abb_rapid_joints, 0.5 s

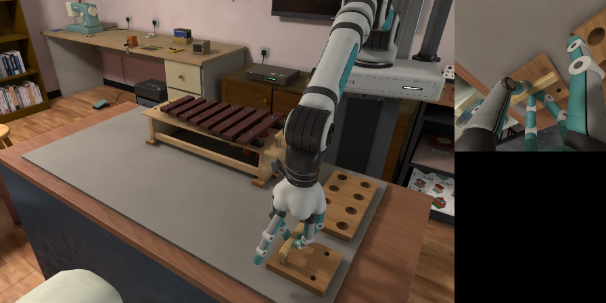R joints 8 66 53 0 61 -84, 767 -106 72, 0 -1 -100, 24 97 0, 11, tips 0 -12 146, 92 -30 144, 7 12 145, -6 12 146, -93 -30 143. Torso joints 711. Base. Camera 1286 -53 571, -81 -31 -50, -36 93 0
MoveAbsJ [8.5,66.0,52.7,-0.3,61.0,-84.3], vmax, fine, tool0;
g_MoveTo 11.0;
Set_thumb [0.0,-12.4,146.1];
Set_index [92.4,-30.1,143.7];
Set_middle [6.9,12.5,145.2];
Set_ring [-6.3,12.3,146.1];
Set_little [-93.0,-30.4,143.4];
Set_torso [710.7];
Set_base [0.0,0.0,0.0];

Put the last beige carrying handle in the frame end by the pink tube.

MoveAbsJ [9.2,61.6,55.2,-0.2,63.0,-85.1], vmax, fine, tool0;
g_MoveTo 8.1;
Set_thumb [0.0,15.8,125.1];
Set_index [89.3,-28.7,144.6];
Set_middle [-1.1,-8.5,131.2];
Set_ring [2.7,-11.7,129.1];
Set_little [-90.2,-29.1,144.5];
Set_base [-0.1,-0.1,0.0];
